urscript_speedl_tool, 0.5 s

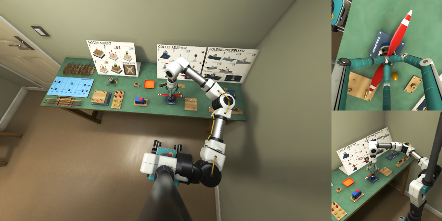R 42 830 469, 0 100 1, 16 -1 99, 11, tips 0 -11 198, 11 6 199, -11 7 198. Base. Camera 942, 0 93 36, 100 0 0

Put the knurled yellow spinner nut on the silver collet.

speedl(in_tool([-0.008, 0.045, -0.032, 0.00, 0.00, 0.20]), a=5)
rq_move(201)
set_thumb([0.000, -0.028, 0.004])
set_index([0.030, 0.017, 0.004])
set_middle([-0.028, 0.016, 0.004])
set_base([0.000, 0.000, 0.000])
